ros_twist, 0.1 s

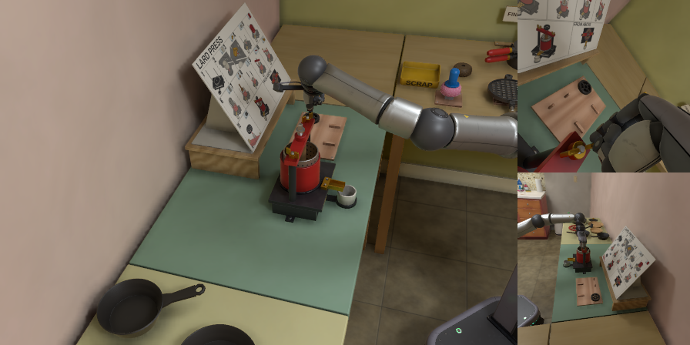R 413 -555 213, 0 0 -100, -65 -76 0, 0, tips 18 37 68, 14 41 105, 5 36 62, -8 34 55. Base. Camera 1022 375 943, -33 -69 -65, -88 46 -5

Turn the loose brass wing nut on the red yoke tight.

twist: {linear: {x: 0.005, y: -0.005, z: -0.006}, angular: {x: 0.02, y: 0.00, z: 0.68}}
gripper: {position: 0.000}
thumb: {thumb_x: 0.000, thumb_y: 0.000, thumb_z: 0.000}
index: {index_x: 0.010, index_y: -0.021, index_z: -0.007}
middle: {middle_x: 0.000, middle_y: 0.000, middle_z: 0.000}
ring: {ring_x: 0.000, ring_y: 0.000, ring_z: 0.000}
cmd_vel: {linear: {x: 0.000, y: 0.000}, angular: {z: 0.00}}
